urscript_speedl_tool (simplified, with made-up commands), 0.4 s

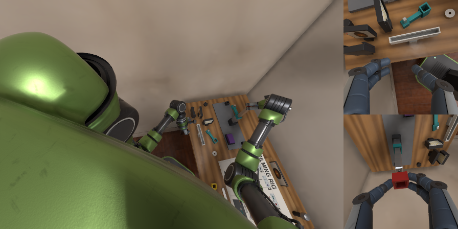R 481 656 375, -11 90 43, -98 -3 -19, 26, tips 0 -22 144, 12 21 146, -12 21 146. L 119 850 311, 40 91 11, -7 15 -99, 46, tips 0 32 145, 12 -30 146, -12 -30 146. Base. Camera 962, 0 90 43, 100 0 0

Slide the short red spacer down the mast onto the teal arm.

right: speedl(in_tool([0.020, 0.000, 0.042, 0.00, 0.00, 0.00]), a=5)
right: rq_move(233)
right: set_thumb([0.000, 0.000, 0.000])
right: set_index([0.000, 0.000, 0.000])
right: set_middle([0.000, 0.000, 0.000])
left: speedl(in_tool([0.000, 0.000, 0.000, 0.00, 0.00, 0.00]), a=5)
left: rq_move(163)
left: set_thumb([0.000, 0.000, 0.000])
left: set_index([0.000, 0.000, 0.000])
left: set_middle([0.000, 0.000, 0.000])
set_base([0.000, 0.000, 0.000])
